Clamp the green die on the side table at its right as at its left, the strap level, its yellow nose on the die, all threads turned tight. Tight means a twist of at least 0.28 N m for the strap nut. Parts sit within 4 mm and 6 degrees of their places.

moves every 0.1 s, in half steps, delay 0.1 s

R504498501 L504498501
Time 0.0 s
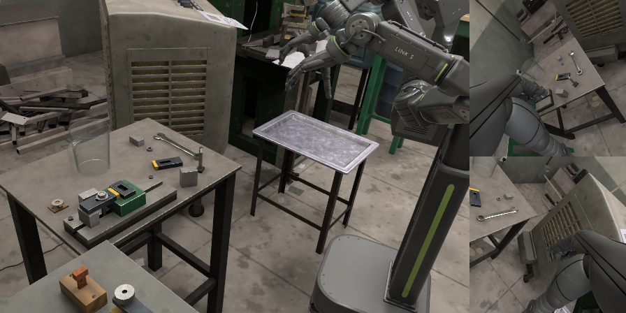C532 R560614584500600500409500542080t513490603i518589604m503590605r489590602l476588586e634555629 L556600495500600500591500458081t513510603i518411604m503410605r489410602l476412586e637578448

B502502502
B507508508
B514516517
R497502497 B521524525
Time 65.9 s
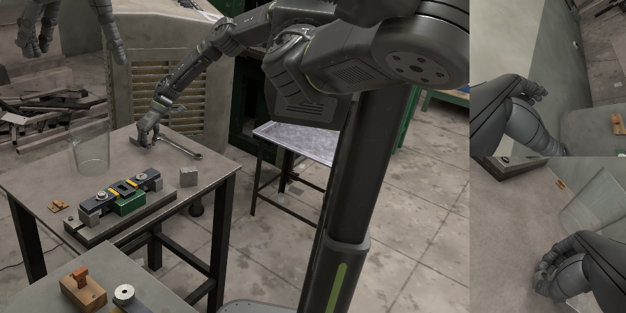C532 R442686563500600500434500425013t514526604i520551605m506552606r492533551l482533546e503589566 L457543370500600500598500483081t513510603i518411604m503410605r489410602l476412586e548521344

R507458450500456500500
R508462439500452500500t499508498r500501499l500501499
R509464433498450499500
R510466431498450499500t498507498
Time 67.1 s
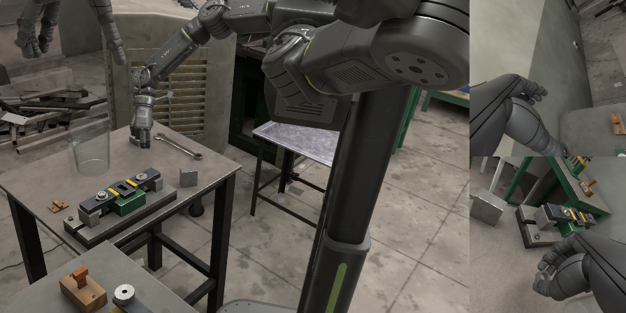C532 R444670534500600500506500400013t513526605i520551605m505552605r491535549l482535545e494576564 L457543369500600500598500483081t513510603i518411604m503410605r489410602l476412586e548521344

R507468432500450500500
R508468430498450499500
R508466430498450499500
R510466431500450500500
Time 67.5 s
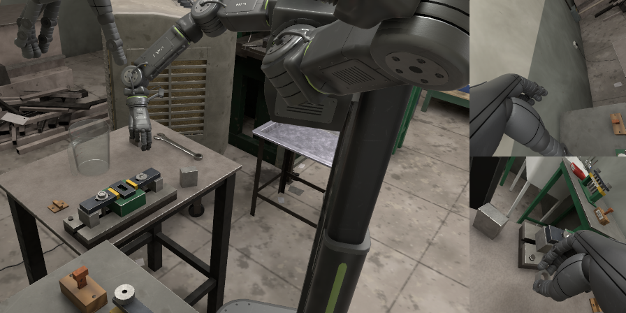C532 R445665523499600500533500406013t513526605i520551605m505553605r491535549l482535545e489573559 L457543369500600500598500483081t513510603i518411604m503410605r489410602l476412586e548521344

R510466431500450500500
R510466431500450500500
R510468431500450500500
R508468430500450500500
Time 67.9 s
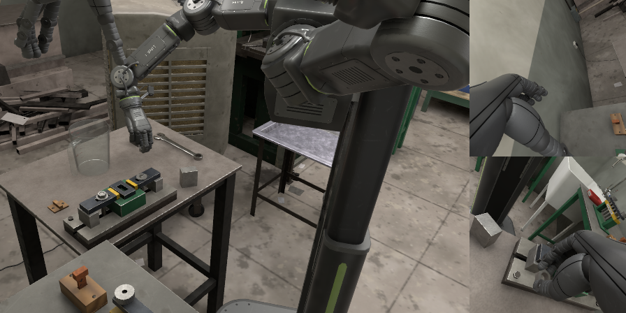C532 R447660511500600500558500418013t513526605i520551605m505553605r491535549l482535545e484571553 L457543369500600500598500483081t513510603i518411604m503410605r489410602l476412586e548521344

R510468431500450500500
R509468433500450500500
R509466433500450500500
R508470435500452500500
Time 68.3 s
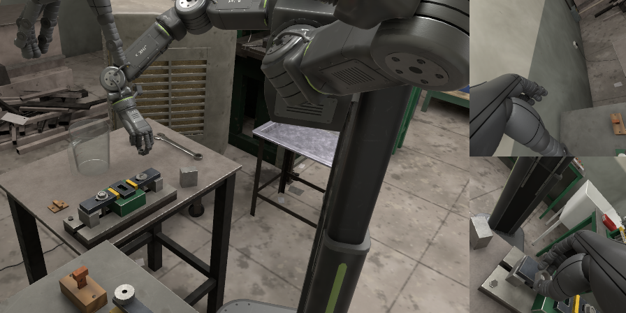C532 R448655500500600500578500437013t513526605i520551605m505553605r491535549l482535544e479568544 L457543369500600500598500483081t513510603i518411604m503410605r489410602l476412586e548521344

R508480439500454500500
R507496454500464500500
R505514473500476500500
R504522488
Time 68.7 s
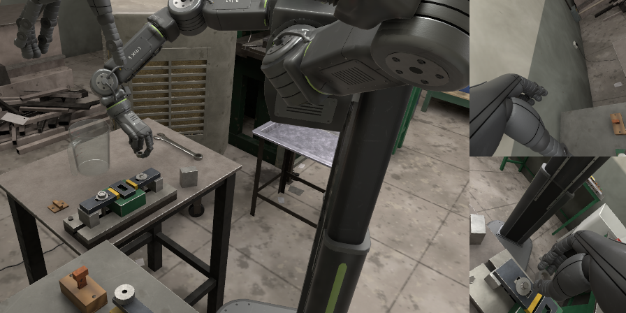C532 R448651490499600500591501459013t513526605i520551605m505553605r491535549l482535544e476567534 L457543369500600500598500483081t513510603i518411604m503410605r489410602l476412586e548521344

R504518497
hold
hold
hold
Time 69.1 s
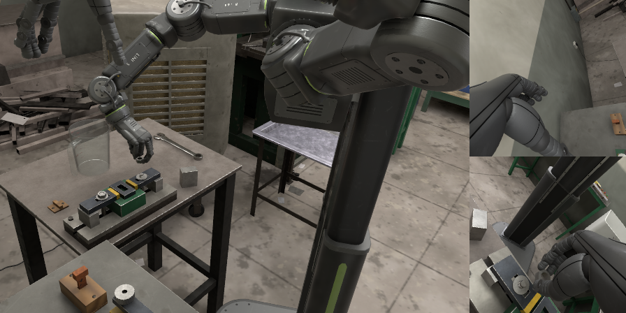C532 R449654489500600500593500464013t513526605i520551605m505553605r491535549l482535545e475570531 L457543369500600500598500483081t513510603i518411604m503410605r489410602l476412586e548521344

hold
R503514504
R504530506500498500500
R505544507
R505548507
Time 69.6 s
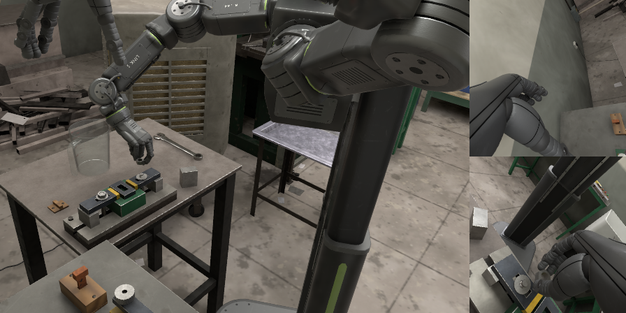C532 R449656489500600500593500464013t513526605i520551605m505553605r491535549l482535545e475571530 L457543369500600500598500483081t513510603i518411604m503410605r489410602l476412586e548521344

R504542504
R503532504
R504524502
R504518502
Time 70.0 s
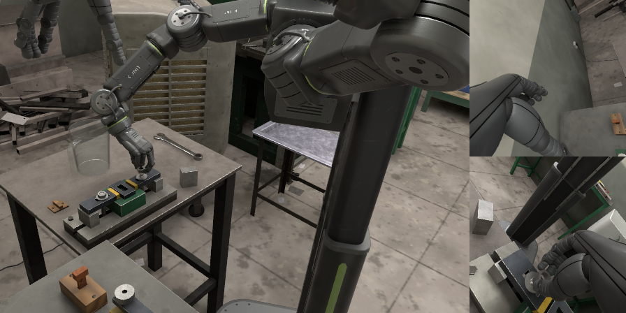C532 R449663490500600500594500465013t513526605i520551605m505553605r491535549l482535545e476577528 L457543369500600500598500483081t513510603i518411604m503410605r489410602l476412586e548521344

R504512502
hold
hold
hold
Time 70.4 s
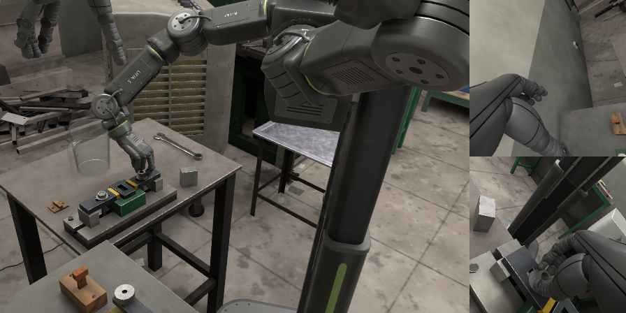C532 R449665490500600500594500465013t513526605i520551605m505553605r491535549l482535545e476578527 L457543369500600500598500483081t513510603i518411604m503410605r489410602l476412586e548521344

R502500501500544500500t498507498m500493498
R504502502498588499500t498508497i500499499m500493497
R504500502498626499500t498509497i500498499r500501499l500500499
R504500502498640499500t499511497m500492497
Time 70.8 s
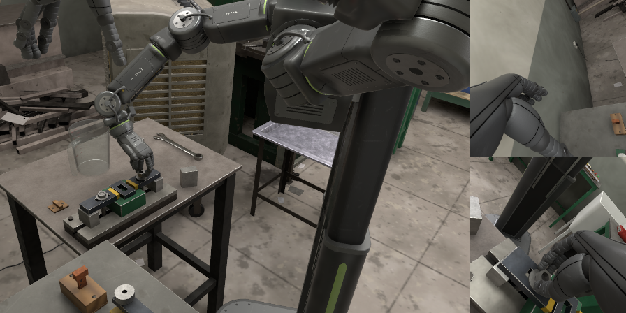C532 R449666489500600500586500449013t512526605i520550605m505552605r491535549l482535544e477578531 L457543369500600500598500483081t513510603i518411604m503410605r489410602l476412586e548521344

R504500502498646499500t500512497m500491497r500501499
R503500499498648499500i500498500l500500499
R502498496498648499500
R503498495496646500500m499490496r500500499
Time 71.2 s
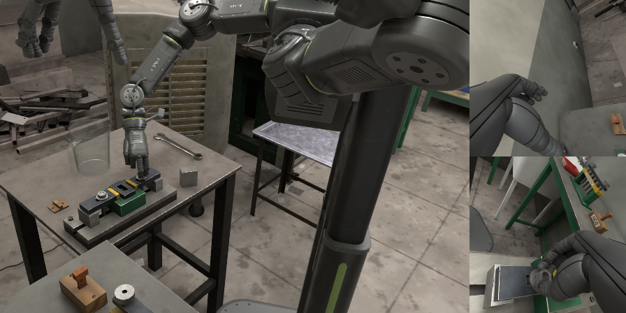C532 R449666489500600501526501404012t512527604i520550605m505553605r491536548l481535543e482574548 L457543370500600500598500483081t513510603i518411604m503410605r489410602l476412586e548521344

R504498497496632500500t501512497
R502498501496616500500e476440468
R501500503497606501500e484470474
R500500504500612500500t501513496i499498499m500492496e495504488
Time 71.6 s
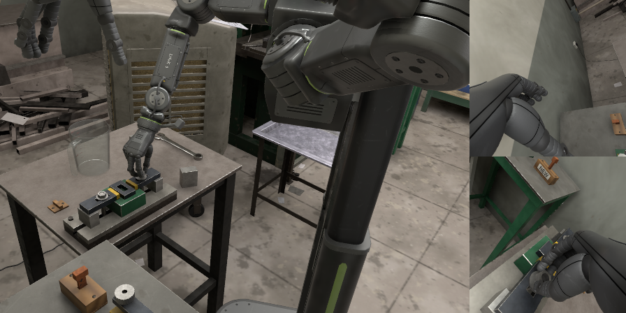C532 R449665488500600498448498415012t512526605i520549605m504552605r491536547l481535543e481563548 L457543369500600500598500483081t513510603i518411604m503410605r489410602l476412586e548521344

R500500504503626499500e512546513
R502502505504636497500e518576513
R503502508504644496500
R503502508503646495500e503582468
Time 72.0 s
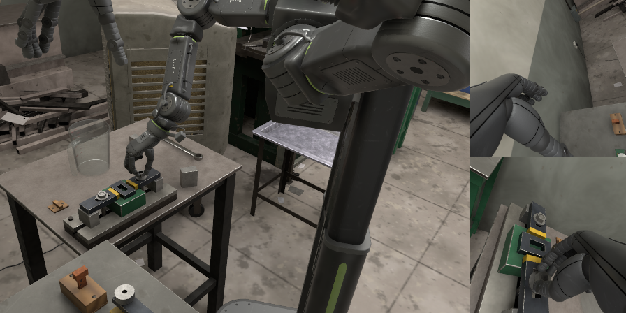C532 R448666488499600498406499467012t513525605i519548604m504551605r491536547l481535543e481567549 L457543369500600500598500483081t513510603i518411604m503410605r489410602l476412586e548522344

R504502504502642496500
R505500503503606499500
R508500502
R505500503502526501500
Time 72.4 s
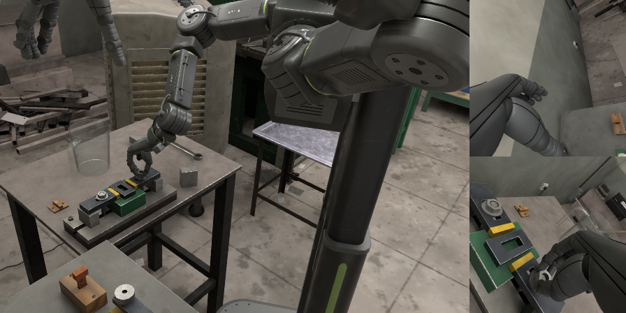C532 R448666489500600499407501535012t513526605i519549604m504552605r491536547l481535543e481579543 L457543369500600500598500483081t513510603i518411604m503410605r489410602l476412586e548521344

Rt499508498i500499500m500493498
R504500502t499509497i500498499
Rt499511497m500492497
Rt499512496i499497499m500491496
Rt499506498i499498499m500495498
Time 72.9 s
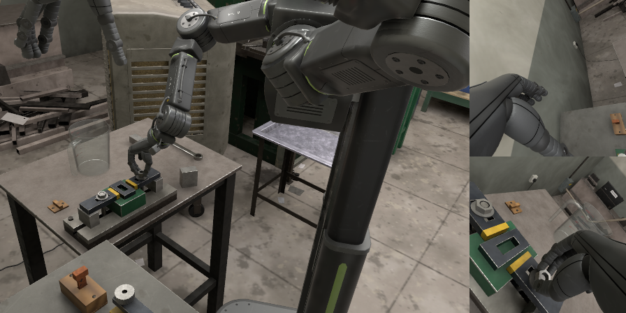C532 R449666489500600500409500542012t513526605i520549604m504552605r491536547l481535543e481581542 L457543369500600500598500483081t513510603i518411604m503410605r489410602l476412586e548521344

R504500502500496500500t500501500i500500501m500499500
R504500502500494500500t500499500i500501500m500501500
R504500502500488500500t500498500i500502500m500502500e498490504
R502500501498466499500t500498500i500502500m500502500
R504500502498428499500t500497500i500503500m500502500e511474541
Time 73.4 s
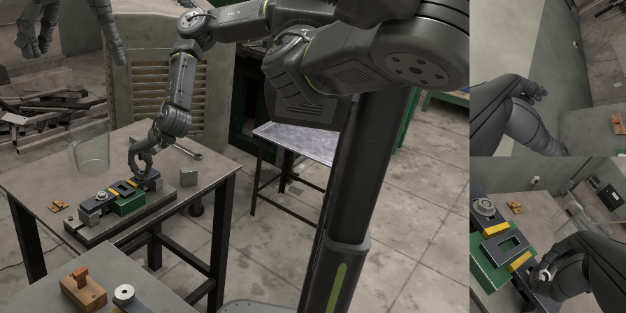C532 R449666489500600500408500540014t513525605i520550605m505554606r491536547l481535543e481580542 L457543369500600500598500483081t513510603i518411604m503410605r489410602l476412586e548521344

R503500504500390500500t500494500i500507500m500505500r500500501l500500501e530480573
R504498504499366502500r500498505l501498504e542484586
R504496506499356502500t499497500r500499504l501499503
R502496505498352504500i500502501m501501500l501498503e503436533
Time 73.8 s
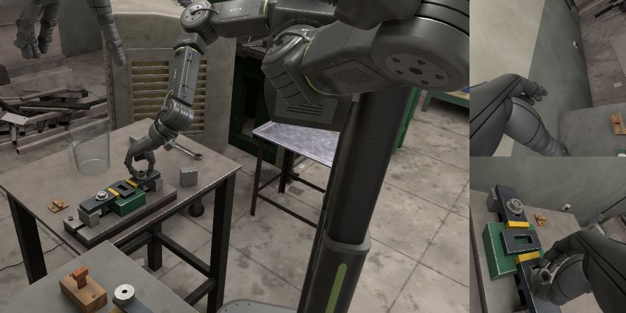C532 R449666489501600500400501492026t513520605i520557605m505559605r491535549l481534544e485577551 L457543369500600500598500483081t513510603i518411604m503410605r489410602l476412586e548521344

R501496503496352503500r500498503l501499502
R501496503497352501500i500501500r500498503l501499502
R500496504498352499500
R500494504500350500500l500500501e460468428
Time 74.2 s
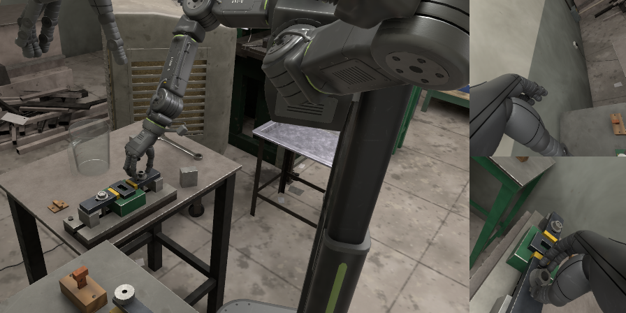C532 R449666489500600500436500423028t512519605i520559606m505560605r491533553l482532548e483567553 L457543369500600500598500483081t513510603i518411604m503410605r489410602l476412586e548522344

R499494502500350500500r500501501l500500501e471506434
R501496503500350500500e482540442
R504500506503352499500r500501501l500500501e490568444
R504500506504352500500e493582434
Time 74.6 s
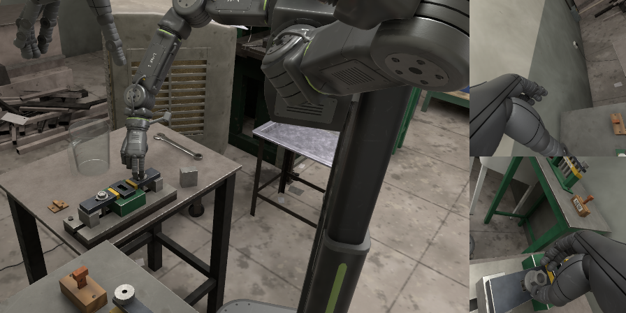C532 R448666488499600498503498400028t512519605i520560605m506560605r492533554l482532549e478565543 L457543369500600500598500483081t513510603i518411604m503410605r489410602l476412586e548521344

R502500505504374500500r500500501l500501501e496576433
R502500505503416499500
hold
hold
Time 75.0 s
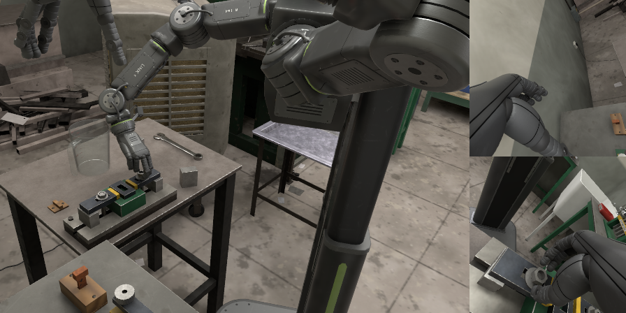C532 R448666488500600499574499433028t512519605i520560605m506560605r492534555l482533550e477576534 L457543369500600500598500483081t513510603i518411604m503410605r489410602l476412586e548522344

hold
hold
R501500503500514500500t500503500i500499500m500497500e504506511
R499500502500524500500t500506500i500496500m500494500e509508522
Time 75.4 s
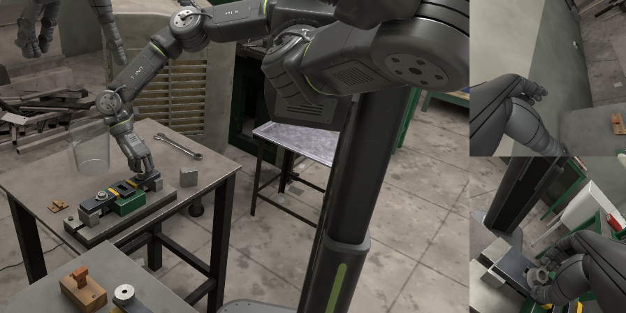C532 R448666489501600499579499438028t512519605i520560605m506560605r492534556l482533550e477578532 L457543369500600500598500483081t513510603i518411604m503410605r489410602l476412586e548522344

R501498503500524500500i500496500
Rt500505500i500496500m500494500
Rt500505500i500496500m500494500
R502498501499510502500t500505500i500496500m500494500
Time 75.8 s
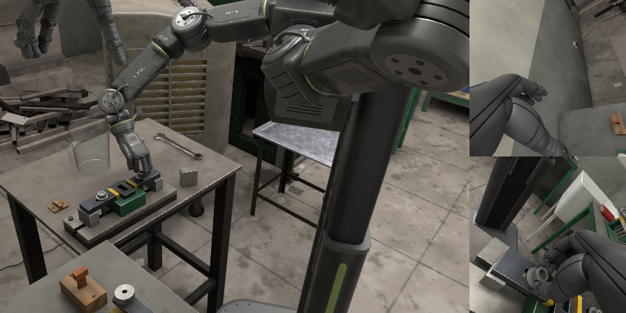C532 R448666489501600499571499430017t513524605i520556605m506553606r492534556l482533550e478578536 L457543369500600500598500483081t513510603i518411604m503410605r489410602l476412586e548522344

R501500503500546500500t500500499i500495500m500499499
R500500504502588501500t500504499i500499500m500498499
R499500506500622500500t501510497i499498499m500496498r500500498l500500499
R501498507500638500500t502514496i499496498m499494498l501500498
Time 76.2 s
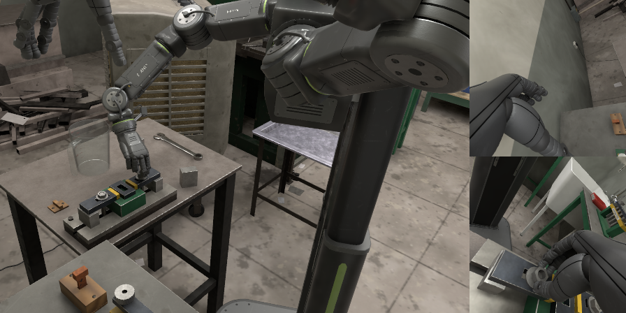C532 R448666489500600500556500417014t512525605i520553606m506550605r492534556l482533550e480577540 L457543369500600500598500483081t513510603i518411604m503410605r489410602l476412586e548522344

R502498505497644501500i499494498r500500497
R504496502497644501500l501500498
R504496500496630500500i499493498r500500498l501500498
R505496503496612500500r500500498e477438470
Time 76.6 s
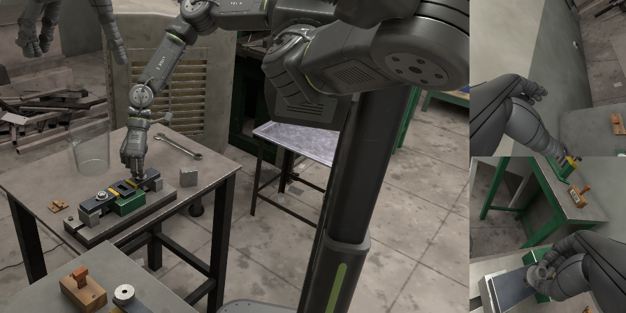C532 R448666489500600501484501401011t512528604i520554605m505549605r492534553l482533548e483569551 L457543370500600500598500483081t513510603i518411604m503410605r489410602l476412586e548522344

R504496506497600501500t503512497r500500498l500500498e485466477
R504498506502606501500e496496494
R505500507503620499500t505514496i499496499m500497498r500500498l500500498e510536512
R508500506504634497500e526584524
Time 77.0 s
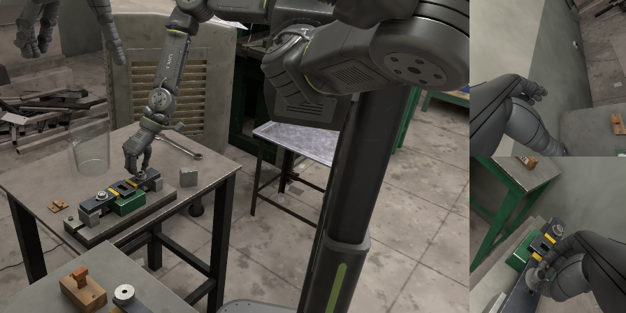C532 R447666489500600498431498428011t510526605i520552605m505548605r492533551l482533546e480562548 L457543369500600500598500483081t513510603i518411604m503410605r489410602l476412586e548522344

R510500507503640495500e531608518
R511500505503644495500t505514496r500501498l500501499e522608491
R509502504502646496500e503588454
R509502500502646496500e472540410
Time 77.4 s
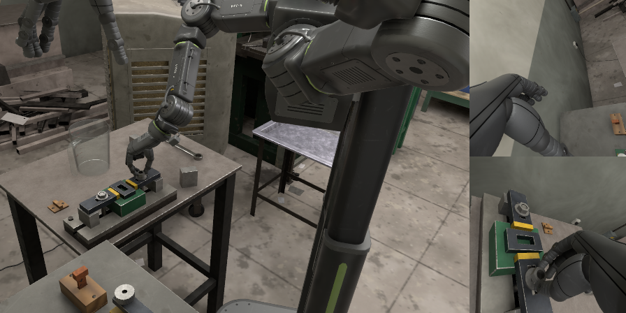C532 R448666490500600498401499484011t511526605i520552605m505548604r492533549l482533544e484575550 L457543370500600500598500483081t513510603i518411604m503410605r489410602l476412586e548522344

R510502498501644498500e442478366
R506498496503614499500i499494498m500498500r500501499l500501499e443454373
R503496499504572502500
hold
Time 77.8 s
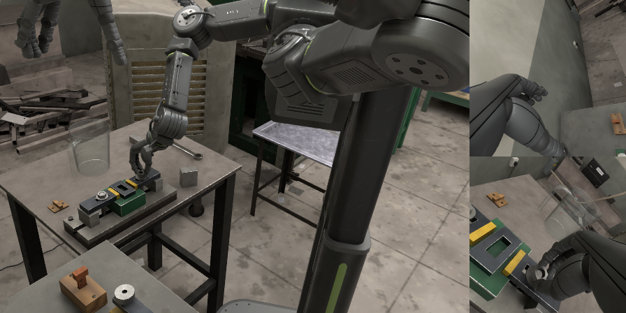C532 R449666490501600498424502565011t513527605i520554605m505548604r492534548l482534543e478577535 L457543369500600500598500483081t513510603i518411604m503410605r489410602l476412586e548522344

Rt502511497r499501500
Rt502508497i498494498m501499499
hold
Rt501505499i499496499
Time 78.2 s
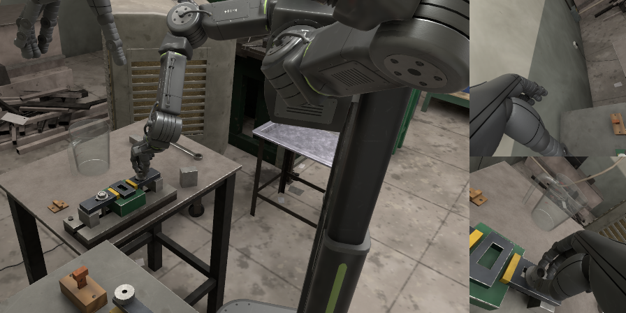C532 R449666490500600499434500575011t513527605i520554605m505548605r491535547l482535543e476575530 L457543369500600500598500483081t513510603i518411604m503410605r489410602l476412586e548522344

R502498501500498500500t500502500i500499500m499500500
R502498501500494500500t499500500i501501500
R502500501500490500500t500499500i501502500m499501501
R502500501500474500500t500498500i500502500m500502500e498486504
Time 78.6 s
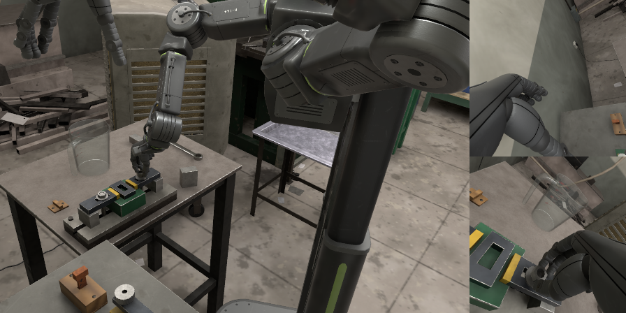C532 R449666490500600500434500575013t513526605i520554606m505549605r491536547l482535543e476575530 L457543369500600500598500483081t513510603i518411604m503410605r489410602l476412586e548522344

R501500503500438500500t500498500i500503500m500503500e505486534
R500498504500400500500t500494500i500506500m500509500r500500501l500500501e519492573
R501500503498374499500i500504500m500509500r500500503l501498502e536506606
R501498503497362501500i500501500r500499503l500499503e550512619
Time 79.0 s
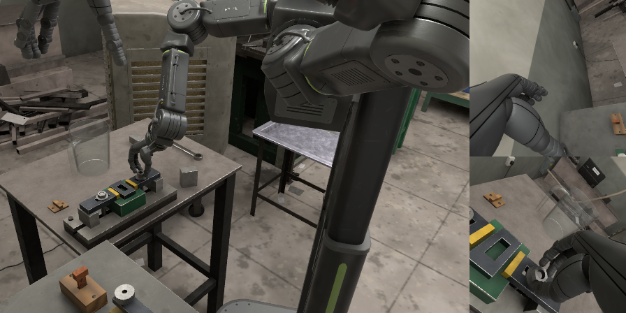C532 R449666490501600500416501554020t513523605i520559605m505553605r491536547l482535543e477573534 L457543369500600500598500483081t513510603i518411604m503410605r489410602l476412586e548522344

R499498502498358504500m501503500r500499506l501498503
R499496502498356504500l500499504e528466573
R497496501498356504500r500499504
R500498500499356502500r500500502l500500502
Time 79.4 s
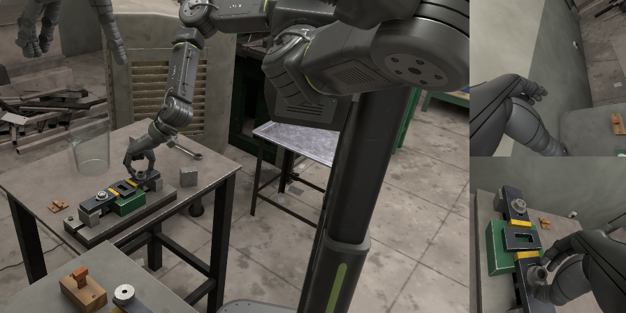C532 R448666490501600500400501492028t513519605i520560605m505559605r491534552l482533546e483572550 L457543370500600500598500483081t513510603i518411604m503410605r489410602l476412586e548522344

R500498500499356502500r500500501l501500501
R502498501497356501500l501500501
R502498501498356499500e478484460
R502496501498356499500e480512456
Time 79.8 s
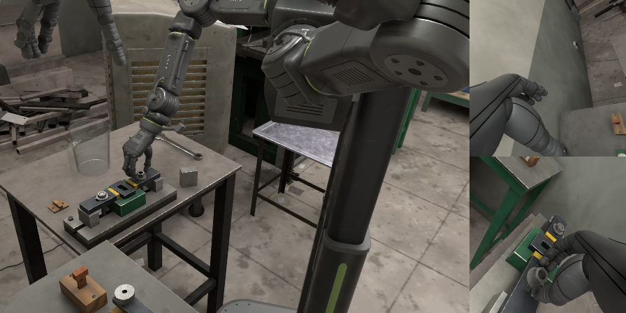C532 R448666489500600500443500418028t513519605i520560605m506560605r491534555l482533549e482565551 L457543369500600500598500483081t513510603i518411604m503410605r489410602l476412586e548522344

R503496499500356500500e486540457
R504498500502356501500e491566455
R504500504504358502500e491576442
R504502506504372500500e493574434
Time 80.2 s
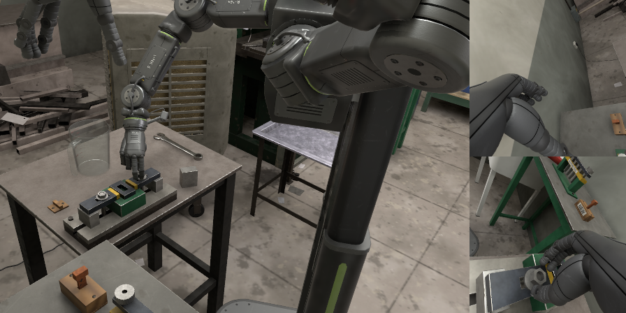C532 R448666488499600498519498402028t513519605i520560605m506560605r491534555l482533550e479569544 L457543369500600500598500483081t513510603i518411604m503410605r489410602l476412586e548522344

R504500506503412499500
R503500504501452498500
hold
hold
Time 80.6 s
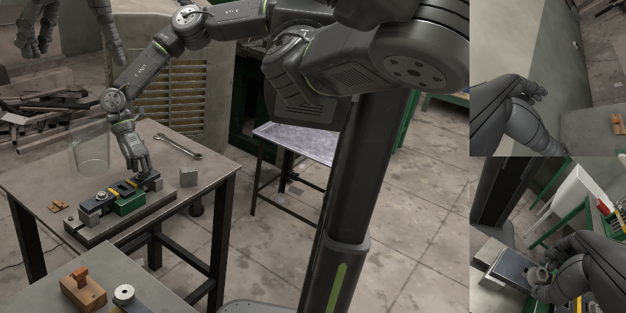C532 R448666489500600499569499428028t513519605i520560605m506560605r491534555l482533550e478578536 L457543369500600500598500483081t513510603i518411604m503410605r489410602l476412586e548522344

hold
R503498499500484500500t500502500i499498500m500499500
R504496497500472500500t500506500i499494500m500495500
R502496496500472500500
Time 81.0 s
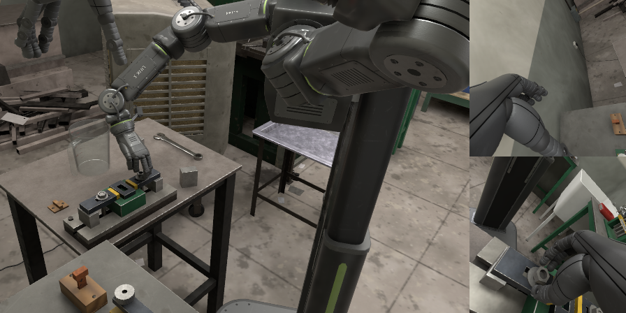C532 R448666489500600499571499430028t513519605i520560605m506560605r491534555l482533550e478578535 L457543369500600500598500483081t513510603i518411604m503410605r489410602l476412586e548522344

Rt500506500i500494500m500495500
R503498499t500505500i500494500m500495500
R504500502500504500500t500501500i500499500m500495500
R503500504500544500500m500495500e514506543
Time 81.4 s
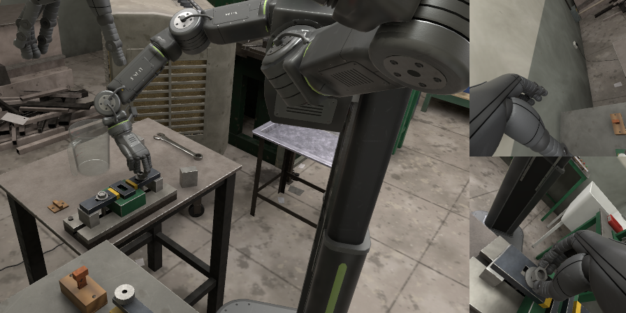C532 R448666488501600499580499440015t513525605i520553606m506553605r491534555l482533550e478579532 L457543369500600500598500483081t513510603i518411604m503410605r489410602l476412586e548522344

R502500505502588501500m500495500
R500500504500622500500m500495500
R501498507500638500500t501506499i500497499m500499499
R501498507497646501500t501510497i500494498m499498498r500500499l500500499
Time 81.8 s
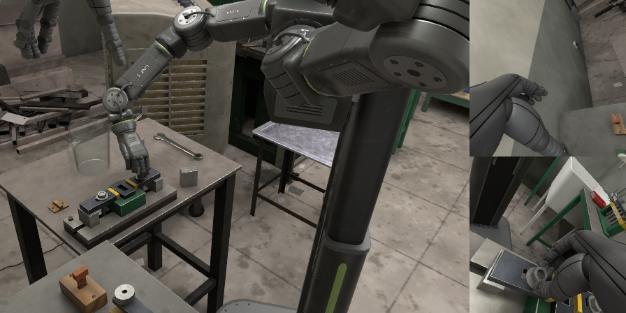C532 R448666488500600501554500416014t512524605i520554606m506548606r491534555l482533550e480578541 L457543369500600500598500483081t513510603i518411604m503410605r489410602l476412586e548522344

R502496505497644501500t502514496i499492498m499496497r500500497l500500498
R504496504497624501500t502514496m499494497l501500498
R505496503496598500500i498492498l501501498
R505496503496580500500t504512496m500496498r500500498l501501498
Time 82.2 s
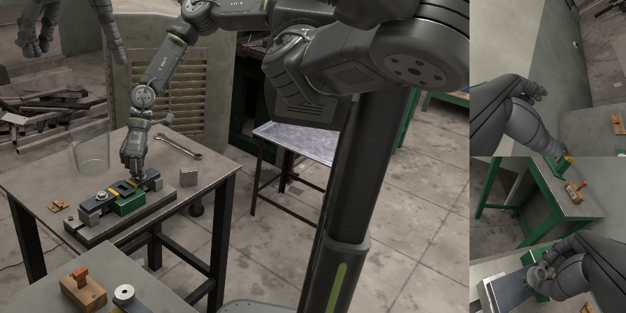C532 R448666489500600501481501402011t511527604i520553606m505548605r491534553l482533548e483570552 L457543370500600500598500483081t513510603i518411604m503410605r489410602l476412586e548522344

R503496504497570501500i498491497r500500498l500500498e480458470
R503496504500580500500e487476478
R504496506500602500500t504513496i499492497r500500498l500500498e499504497
R505498507503624499500e512540515
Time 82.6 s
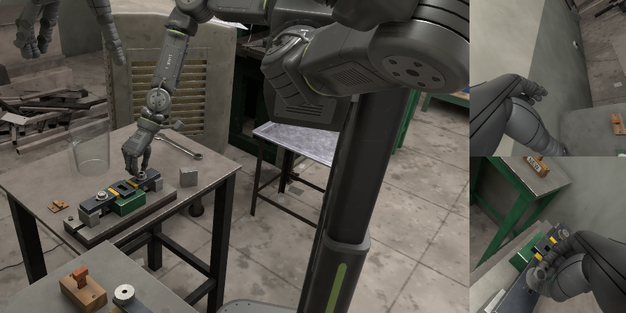C532 R448666489500600498442498419011t511526605i520552605m505547604r492534551l482533546e480562547 L457543369500600500598500483081t513510603i518411604m503410605r489410602l476412586e548522344

R508498506504638497500e529586528
R513500506504644496500t505515496i499494498m500498499r500501498l500501499e537618521
R514500507503646495500e528616494
R513500505502648496500e506592456
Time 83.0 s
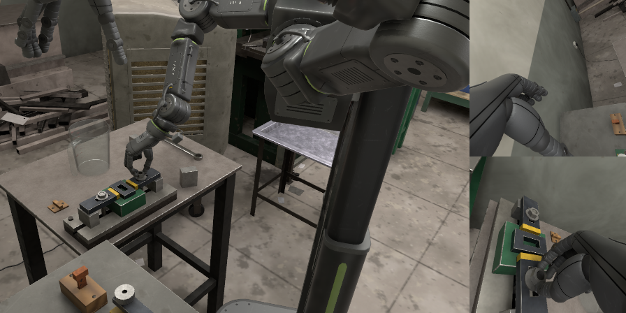C532 R447666489499600498406498467011t510525605i520551605m505547604r492534549l482533544e483572550 L457543370500600500598500483081t513510603i518411604m503410605r489410602l476412586e548522344

R513500500500646496500e465528404
R510498498501622498500t504513496i498491497r500501499l500501499e447476388
R505496498502580501500e454462410
hold
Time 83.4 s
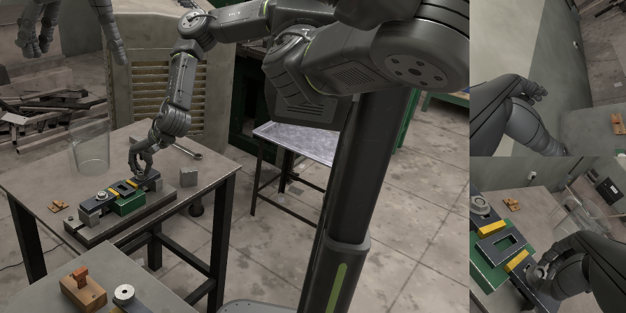C532 R449666490501600498414502551010t512528604i521554606m505547604r492535548l482534543e481580540 L457543369500600500598500483081t513510603i518411604m503410605r489410602l476412586e548522344

hold
hold
Rt503508498i498492498m500500501
R502498501t502506498i498494498
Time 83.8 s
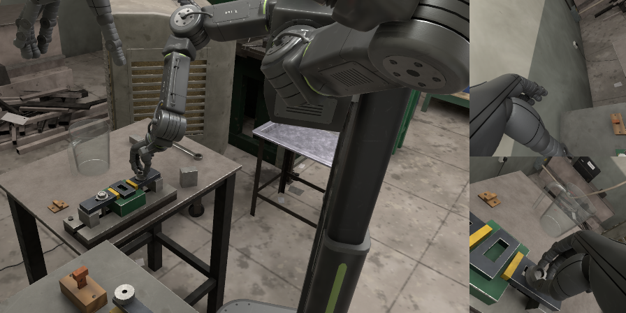C532 R449666490500600499424500565010t512528605i521554606m505547604r492536547l482535543e478577534 L457543369500600500598500483081t513510603i518411604m503410605r489410602l476412586e548522344

Rt501502500i499498500m500500499
R502498501500496500500t499500500i501500500m500500499
R502498501500490500500t500499500i501501500m500501500
R501498503500480500500t500498500i500502500m500502500
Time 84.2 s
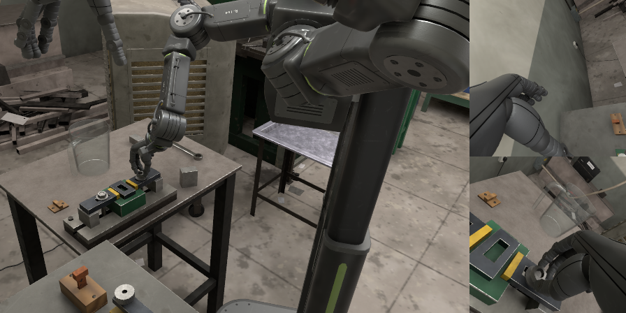C532 R449666490500600499424500565012t512526605i520554606m505547604r492536547l482535542e478577534 L457543369500600500598500483081t513510603i518411604m503410605r489410602l476412586e548522344

R501500503500446500500t500498500i500502500m500503500e506486532
R501500503500408500500t500495500i500505500m500508500r500499501l500500501e515480559
R499500502500378500500t500494500i499504500m500509501r500499504e530486587
R501498503500364500500r500499503l500499503
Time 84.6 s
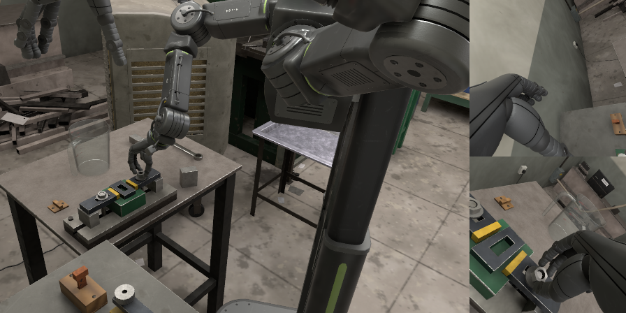C532 R449666490500600500411500545018t512523605i521558606m505552604r492536547l482535543e478575538 L457543369500600500598500483081t513510603i518411604m503410605r489410602l476412586e548522344

R499498502499358502500i499500499m500504500r500499506l501498505
R499498502499356502500e515450550
R500498500499354502500l500500502
R500498500497354501500r500500502l500500501
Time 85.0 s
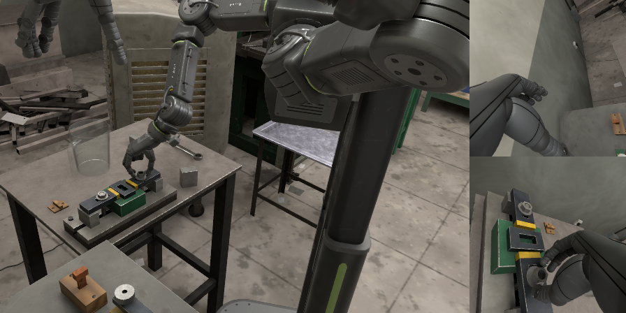C532 R448666490500600500404500472028t512519605i520559605m505559605r492534554l482533547e482570550 L457543370500600500598500483081t513510603i518411604m503410605r489410602l476412586e548522344

R502498501498356499500l500500501
R504498502498356499500t501500500
R504496502500356500500l500500501e482502464
R503496499499356502500e487534464
